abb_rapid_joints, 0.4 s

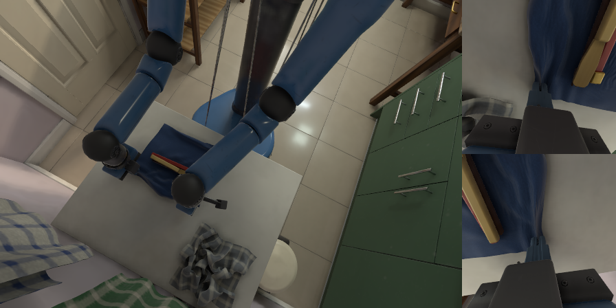R joints -5 23 74 0 -95 -85, 585 -173 803, 4 0 -100, 100 0 4, 2. L joints -18 27 68 -1 -93 -72, 581 58 801, 3 0 -100, -100 0 -3, 2. Torso joints 678. Base. Camera 606 140 1521, -30 -6 -95, -45 89 8
T_ROB_R: MoveAbsJ [-5.0,23.3,74.1,-0.3,-95.1,-84.9], vmax, fine, tool0;
T_ROB_R: g_MoveTo 2.1;
T_ROB_L: MoveAbsJ [-17.7,26.9,67.9,-0.6,-93.0,-72.5], vmax, fine, tool0;
T_ROB_L: g_MoveTo 2.3;
Set_torso [677.8];
Set_base [0.0,0.0,0.0];

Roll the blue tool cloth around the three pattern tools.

T_ROB_R: MoveAbsJ [-5.3,17.6,86.6,-0.7,-97.0,-84.7], vmax, fine, tool0;
T_ROB_R: g_MoveTo 0.0;
T_ROB_L: MoveAbsJ [-19.0,20.9,81.1,-2.3,-95.2,-71.5], vmax, fine, tool0;
T_ROB_L: g_MoveTo 5.2;
Set_base [0.1,0.1,0.0];
